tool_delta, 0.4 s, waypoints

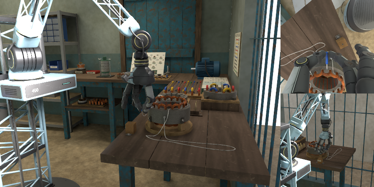R 3 277 942, 0 100 -1, -64 1 77, 3, tips 0 -16 175, 30 94 177, 0 11 177, -30 97 176. Base. Camera 406, -1 22 98, 100 3 0

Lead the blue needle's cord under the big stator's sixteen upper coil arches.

R462503496499519507497t500509496i500500500m500488495r500500500 B500500500
